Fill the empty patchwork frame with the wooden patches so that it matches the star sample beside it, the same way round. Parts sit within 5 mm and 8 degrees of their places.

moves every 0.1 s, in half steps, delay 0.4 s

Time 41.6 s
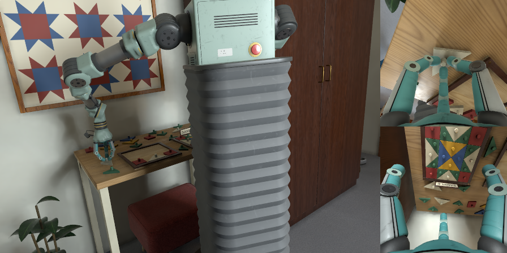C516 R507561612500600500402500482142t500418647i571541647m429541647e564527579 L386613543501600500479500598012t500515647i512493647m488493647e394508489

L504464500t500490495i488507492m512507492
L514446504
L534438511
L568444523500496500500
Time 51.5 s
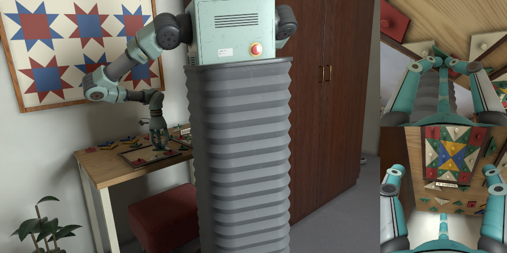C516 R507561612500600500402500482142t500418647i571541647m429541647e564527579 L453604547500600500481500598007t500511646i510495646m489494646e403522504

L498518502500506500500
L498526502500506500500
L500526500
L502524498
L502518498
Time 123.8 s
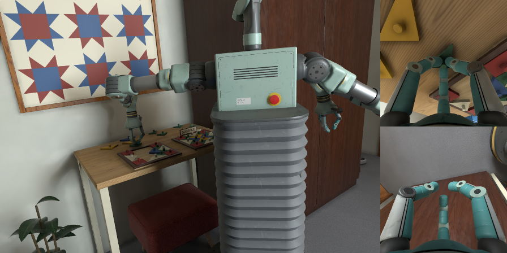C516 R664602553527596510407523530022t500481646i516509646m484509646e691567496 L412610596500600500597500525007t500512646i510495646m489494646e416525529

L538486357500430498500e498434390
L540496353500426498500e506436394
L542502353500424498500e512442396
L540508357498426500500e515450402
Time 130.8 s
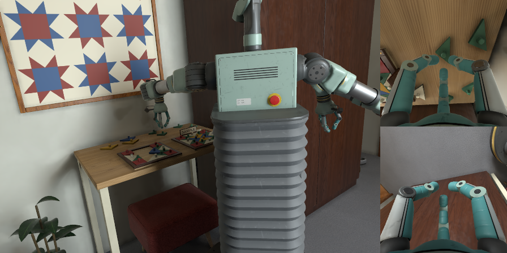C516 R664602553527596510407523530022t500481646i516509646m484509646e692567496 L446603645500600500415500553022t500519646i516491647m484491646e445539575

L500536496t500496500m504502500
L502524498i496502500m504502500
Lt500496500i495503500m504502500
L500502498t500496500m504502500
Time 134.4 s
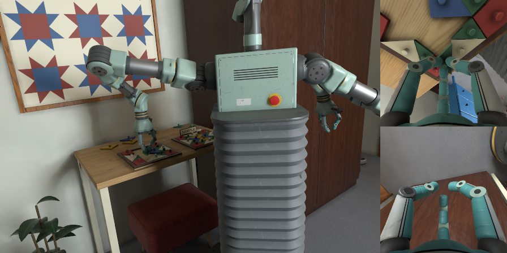C516 R664602553527596510407523530022t500481646i516509646m484509646e692567497 L437603538500600499596500528007t500513646i509495646m490495646e418499488

L496532500
L498528500
L500524498i491507494m510506494
L500516496
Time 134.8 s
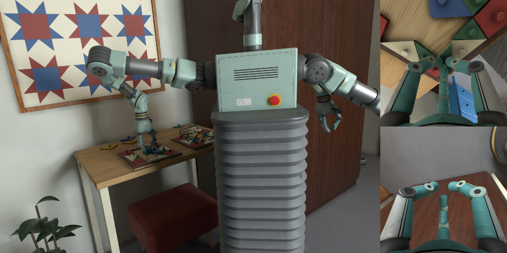C516 R664602553527596510407523530022t500481646i516509646m484509646e692567497 L437605538500600500596500527007t500513646i509495646m490494646e418499488

L502512494
L502508494
L502506494
L502504494
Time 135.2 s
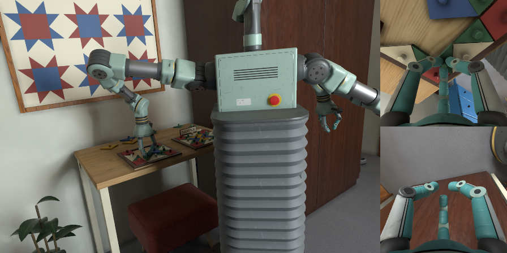C516 R664602553527596510407523530022t500481646i516509646m484509646e692567497 L437610538500600499597500526007t500513646i509495646m490495646e416503492

hold
hold
hold
L500496498t500493497i492505496m508505496
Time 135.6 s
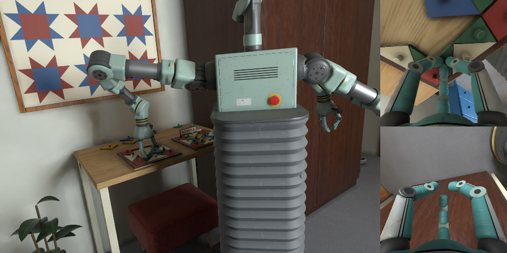C516 R664602553527596510407523530022t500481646i516509646m484509646e692567497 L437612537500600499597500526007t500513646i509495646m490495646e416503492

Lt500497498i497502498m503502498
Lt500501500i501500500m499500500
L502496498t500502500i502499500m498499500
Lt500503500i502499500m498499500
Lt500504500i503498500m497498500
Lt500503500i503498500m497498500
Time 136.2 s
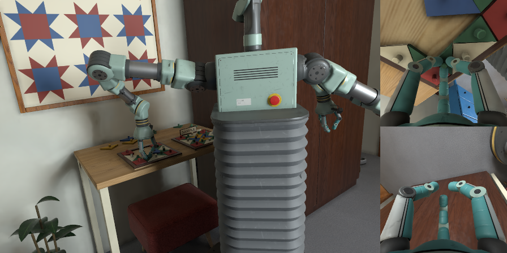C516 R664602553527596510407523530022t500481646i516509646m484509646e692567497 L437612537500600500597500526009t500514646i510495646m489494646e416503492

Lt500501500i504497500m497498500
Lm498498500
hold
hold
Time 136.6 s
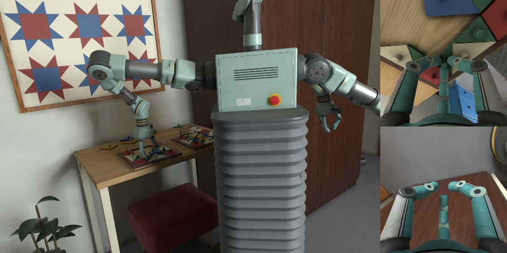C516 R664602553527596510407523530022t500481646i516509646m484509646e692567497 L437612537500600499597500526016t500518646i513493646m487493646e416503492

L500482500500498500500t500501500
L496464506500492500500
L483448534502470500500m499500500e504492486
L469442568502442500500e498510502
L450452607502416500500e487534534
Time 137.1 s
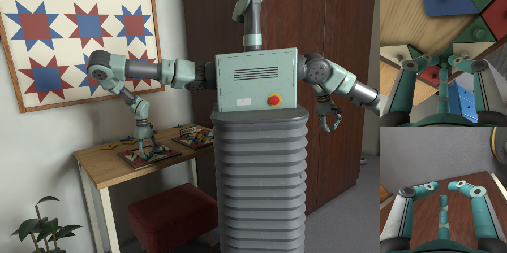C516 R664602553527596510407523530022t500481646i516509646m484509646e692567497 L437612537500600499597500526021t500518646i516491646m484491646e416503492

L438466633500400500500e481550568
L432482649500392500500e479564590
L432490655500388500500
L430494655502388500500
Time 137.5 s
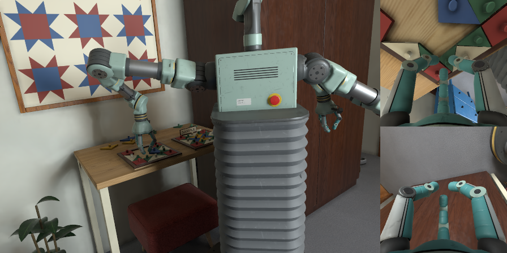C516 R664602553527596510407523530022t500481646i516509646m484509646e691567497 L435605542500600500592500540022t500519646i516491646m484491646e417502490

L432496655502388500500
L430498655502390502500
L432502653500390502500
L432506647500394502500
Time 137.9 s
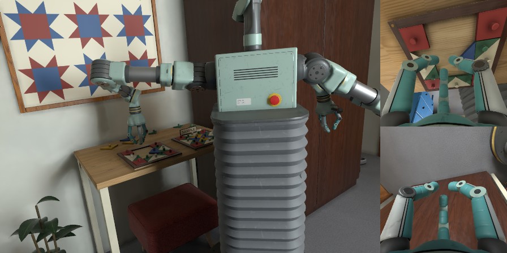C516 R664602553527596510407523530022t500481646i516509646m484509646e691567497 L424601566500600500553500585022t500519646i516491646m483491646e414511503

L436508637500400502500
L448508611502420502500
L461506581502444504500
L477502548500468504500
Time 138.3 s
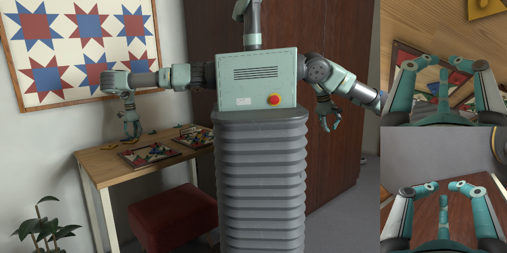C516 R664602553527596510407523530022t500481646i516509646m484509646e691567496 L412601592501600500491500600022t500519646i516491646m483491646e415522524

L488500520
hold
hold
hold
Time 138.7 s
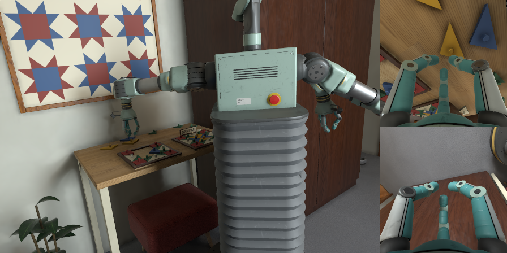C516 R664602553527596510407523530022t500481646i516509646m484509646e691567496 L402603613501600500444501583022t500519646i516491646m483491646e422532546

hold
L502514500
L502532500
L502546500
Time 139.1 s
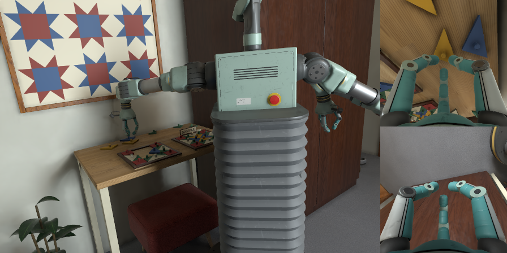C516 R664601553527596510407523530022t500481646i516509646m484509646e691567496 L401603616500600500439500579022t500519646i516491646m483491646e424533550

L502546498t500497500i497502500m503501500
L502536498t500496500i496502500m504502500
L502524498502500500500i496502500
Lt500496500i496502500m504502500
Lt500496500i496502500m504502500
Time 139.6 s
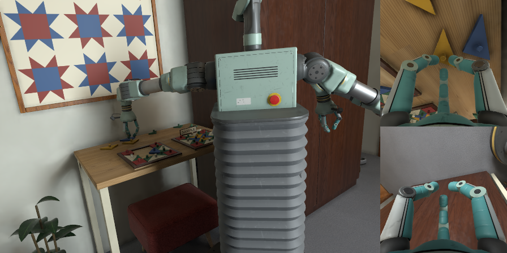C516 R664602553527596510407523530022t500481646i516509646m484509646e691567496 L401609616500600500439500579022t500519646i516491646m483491646e426536552

L502498498i496503500m504502500
L502494498t500501500i499501499m501500499
L502482498t500497498i495503497m505503497
L502464496500502500500t500493497i491505495m508505495
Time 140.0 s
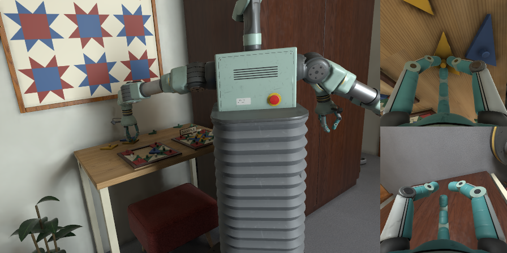C516 R664602553527596510407523530022t500481646i516509646m484509646e691567496 L401613616500600500439500579013t500515646i512493647m487493646e426537552

L508446484500508500500t500491496i489506494m510506494
L516436470500520500500
L527442450500548500500
L537454435500576500500
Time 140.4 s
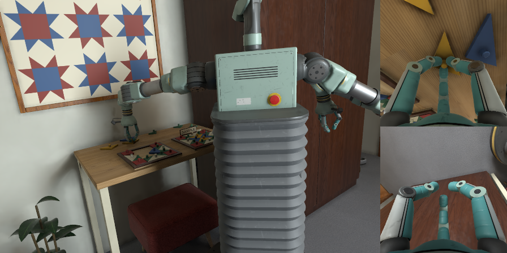C516 R664602553527596510407523530022t500481646i516509646m484509646e691567496 L401612616500600500439500579009t500513646i510494646m489494646e426536551

L545472425500598500500
L549486419500608500500
L549496417500612500500
L549498419500612500500
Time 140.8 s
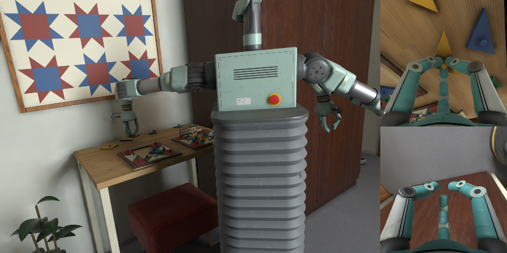C516 R664602553527596510407523530022t500481646i516509646m484509646e691567496 L404603611500600501453499588008t500513646i509495646m490494646e420530541

L549498419498612500500
L549496419498612500500
L549496417498612500500e489472436
L549496417500612500500
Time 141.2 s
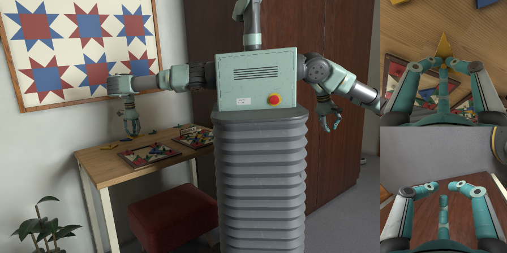C516 R664602553527596510407523530022t500481646i516509646m484509646e691567496 L410601600499600501505499600008t500513646i509495646m490494646e416525531

L549496419500612498500
L549498419500612498500
L547498419498614500500
L547498419498614500500
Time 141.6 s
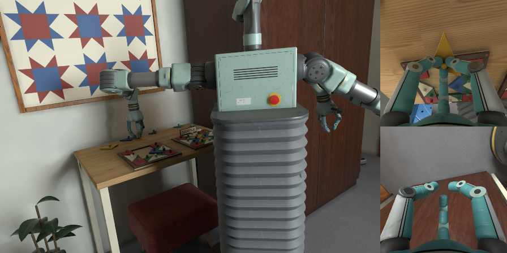C516 R664602553527596510407523530022t500481646i516509646m484509646e691567497 L419601584499600500571501571008t500513646i509495646m490494646e414518516

L547500419500614500500e505468452
L549502419500612500500
L547508421500610500500
L543510425498602500500
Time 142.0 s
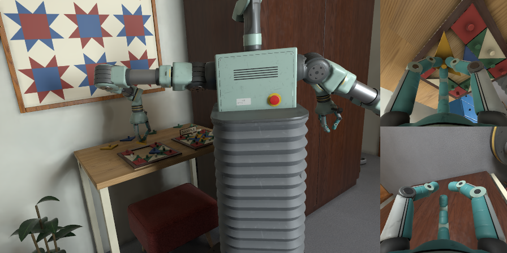C516 R664602553527596510407523530022t500481646i516509646m484509646e691567497 L427601573500600501598500521008t500513646i509495646m490494646e413514509

L535510441498582500500
L527508456498556498500
L516504474500530498500i491506494m508506495
hold
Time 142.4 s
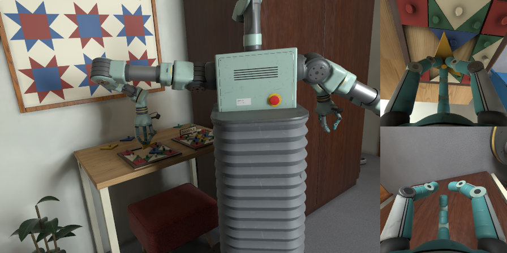C516 R664602553527596510407523530022t500481646i516509646m484509646e692567497 L434602559499600501590501457008t500513646i509495646m490494646e414508501

hold
hold
hold
L500508498500502500500
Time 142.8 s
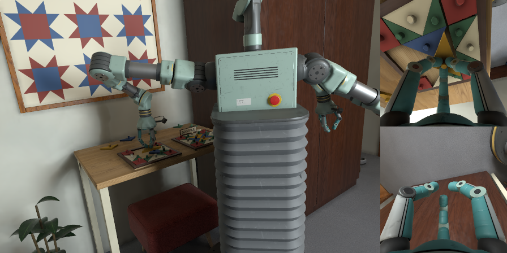C516 R664602553527596510407523530022t500481646i516509646m484509646e692567497 L440604551500600500566500425007t500513646i509495646m489494646e415504499

L500520498500504500500
L502528498e494518512
L500528500e496522516
L500524500e496518512
L500518498
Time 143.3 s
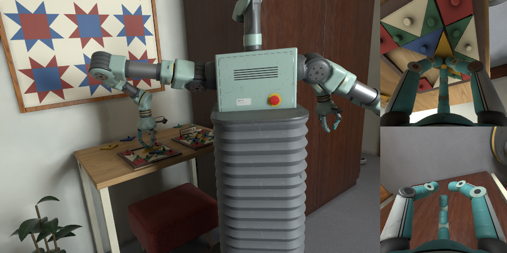C516 R664602553527596510407523530022t500481646i516509646m484509646e692567497 L440604551500600501565500424007t500513646i509495646m489494646e415504499

L502514498
L504510498
hold
L502504496
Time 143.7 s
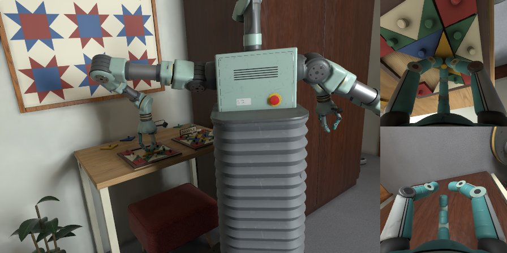C516 R664602553527596510407523530022t500481646i516509646m484509646e691567497 L440609551500600500564500423007t500513646i509495646m489494646e415507501

hold
hold
hold
Lt500494497i494504497m506504497
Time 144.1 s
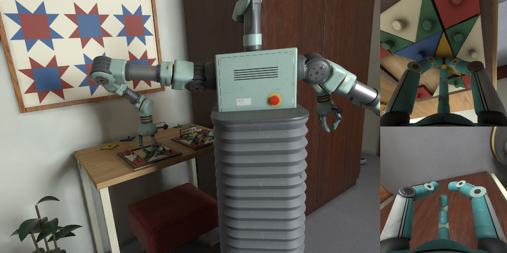C516 R664602553527596510407523530022t500481646i516509646m484509646e692567497 L440612551500600500564500423007t500513646i509495646m489494646e414508502

L500496498t500498499i498501499m502501499
Lt500501500i501500500m499500500
Lt500502500i502499500m498499500
Lt500503500i503499500m497499500
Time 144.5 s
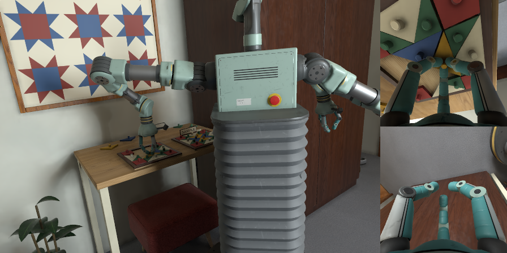C516 R664602553527596510407523530022t500481646i516509646m484509646e692567497 L440612550500600500564500423008t500513646i509495646m489494646e414508503

Lt500504500i503498500m497498500
Lt500503500i504498500
Li503498500m498498500
Lt500501500i503498500
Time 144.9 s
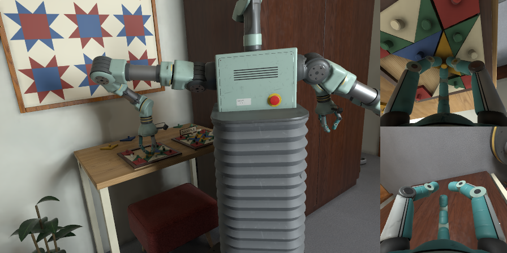C516 R664602553527596510407523530022t500481646i516509646m484509646e692567497 L440612550500600500564500423012t500515646i511494646m487493646e414508502

hold
hold
hold
L502472500
L504446504500502500500
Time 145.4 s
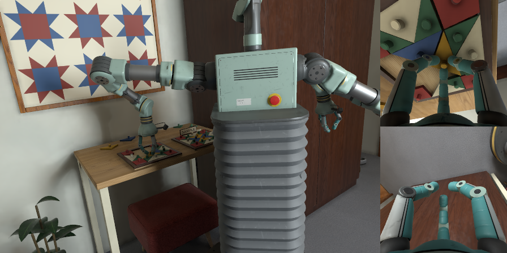C516 R664602553527596510407523530022t500481646i516509646m484509646e692567497 L440612550500600500564500423021t500518646i516491646m484491646e414508502

L510418516500508502500
L518404532500516500500
L525396552500522500500e502492510
L531392568500526500500e498506528
L533394575500528500500e495516542
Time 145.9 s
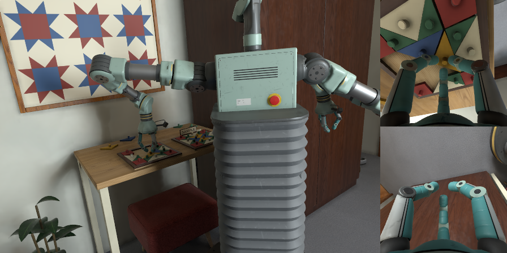C516 R664602553527596510407523530022t500481646i516509646m484509646e692567497 L440607551500600500564500423021t500519646i517491646m484491646e415506501

L533398571500526500500
L527416556500520500500
L519436540500514500500
L512462522
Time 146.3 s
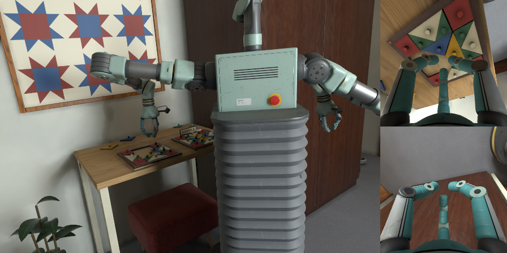C516 R664602553527596510407523530022t500481646i516509646m484509646e692567497 L445587562500600500552501415021t500519646i517491646m484491646e415504503

hold
hold
hold
hold
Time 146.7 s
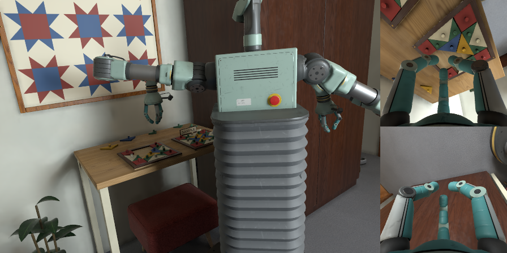C516 R664602553527596510407523530022t500481646i516509646m484509646e692567497 L449576570500600500543500410021t500519646i517491646m484491646e414506509

hold
hold
L500498500
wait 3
B501500499
B509500493
B522499482
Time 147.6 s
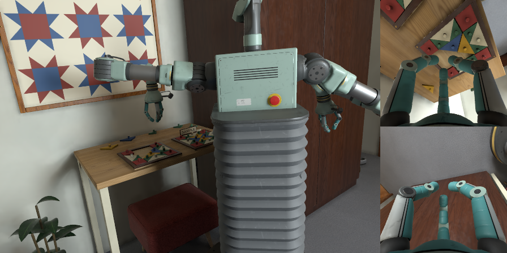C516 R664602553527596510407523530022t500481646i516509646m484509646e692567497 L449575571500600500543500410021t500519646i517491646m484491646e414507510

B535499472
B540499468
B537499471
B526499480
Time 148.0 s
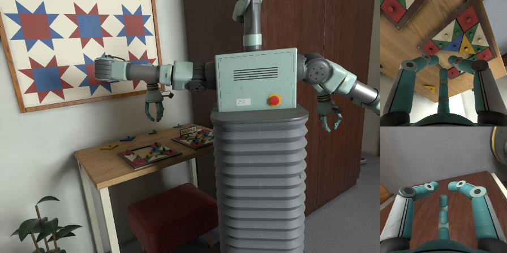C516 R666601553527596510408523532022t500481646i516509646m484509646e692567498 L451575575500600501541501409021t500519646i517491646m484491646e416507517

hold
hold
hold
hold
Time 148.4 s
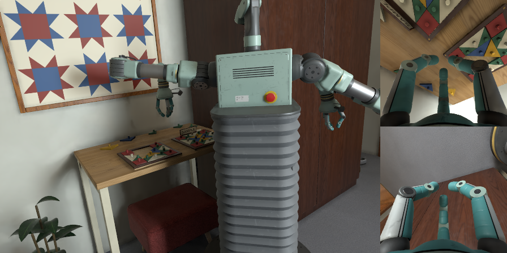C516 R674602562527596506411523539022t500481646i516509646m484509646e696567501 L462576602500600499533499406021t500519646i517491646m484491646e421507543

hold
hold
hold
hold
